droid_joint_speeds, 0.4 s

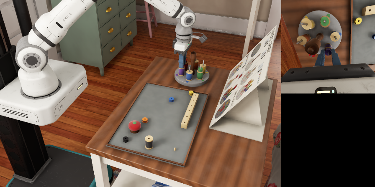R joints -37 44 83 0 53 40, 557 374 860, -1 0 -100, -6 -100 0, 19. Torso joints 451. Base. Camera 842 -811 1595, -31 74 -60, 93 36 -3

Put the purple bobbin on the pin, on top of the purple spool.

[0.00, 0.00, 0.00, -0.01, 0.00, 0.01, 0.69, 0.000, 0.000, 0.000, 0.000]
